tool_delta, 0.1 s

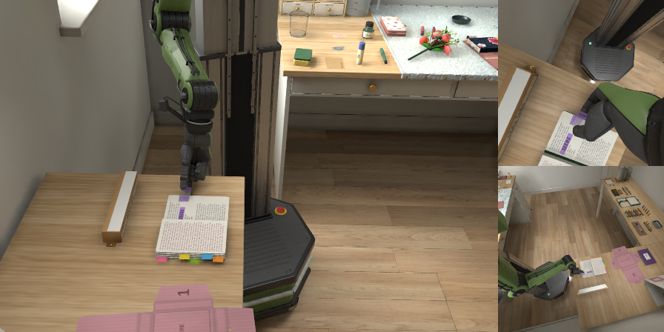R -133 794 980, -17 62 -76, 10 78 61, 11, tips 15 32 124, 14 73 124, 6 43 72, -10 40 65. Base. Camera 827, 2 60 80, 100 -3 0

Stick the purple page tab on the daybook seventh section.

R500502502492505497499t500499500i500495501m500501502r500500500 B500500500
